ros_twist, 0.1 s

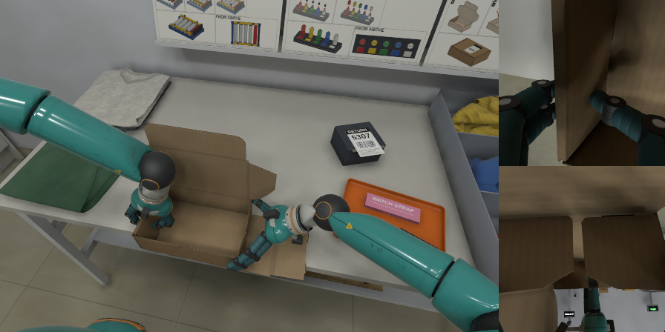R 444 -122 851, 0 78 -62, -100 -1 -1, 126, tips 0 -93 134, 12 85 141, -12 91 136. L 425 107 850, 1 33 -94, -2 -94 -33, 15, tips 0 16 144, 12 -17 146, -12 -16 145. Base. Camera 125 -212 1477, 64 14 -76, 20 -98 -1

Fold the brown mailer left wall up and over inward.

right_twist: {linear: {x: 0.000, y: 0.000, z: 0.000}, angular: {x: 0.00, y: 0.00, z: 0.00}}
right_gripper: {position: 0.126}
right_thumb: {thumb_x: 0.000, thumb_y: 0.000, thumb_z: 0.000}
right_index: {index_x: 0.000, index_y: 0.000, index_z: 0.000}
right_middle: {middle_x: 0.000, middle_y: 0.000, middle_z: 0.000}
left_twist: {linear: {x: 0.000, y: 0.000, z: 0.000}, angular: {x: 0.00, y: 0.00, z: 0.00}}
left_gripper: {position: 0.000}
left_thumb: {thumb_x: 0.000, thumb_y: -0.010, thumb_z: -0.005}
left_index: {index_x: 0.000, index_y: 0.011, index_z: -0.005}
left_middle: {middle_x: 0.000, middle_y: 0.011, middle_z: -0.005}
cmd_vel: {linear: {x: 0.000, y: 0.000}, angular: {z: 0.00}}
